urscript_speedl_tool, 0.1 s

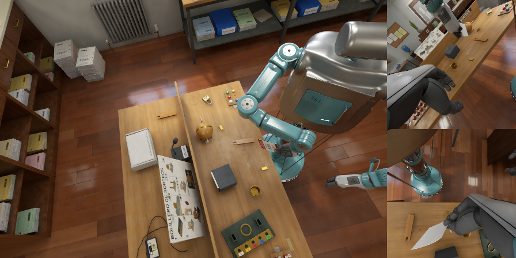R 336 1074 402, -62 71 34, 62 71 -34, 0, tips 11 45 122, 21 43 123, 4 52 125. L 574 1094 222, 0 100 0, 100 0 -1, 39, tips 15 -20 124, 21 -74 125, 4 -74 125. Base. Camera 1311, -9 89 45, 100 10 0

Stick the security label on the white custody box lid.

speedl(in_tool([0.000, 0.000, 0.000, 0.00, 0.00, 0.00]), a=5) # right
rq_move(255) # right
set_thumb([0.000, 0.000, 0.000]) # right
set_index([0.000, 0.000, 0.000]) # right
set_middle([0.000, 0.000, 0.000]) # right
speedl(in_tool([0.000, 0.000, 0.000, 0.00, 0.00, 0.00]), a=5) # left
rq_move(150) # left
set_thumb([0.000, 0.000, 0.000]) # left
set_index([0.000, 0.000, 0.000]) # left
set_middle([0.000, 0.000, 0.000]) # left
set_base([-0.267, -0.150, 0.24])
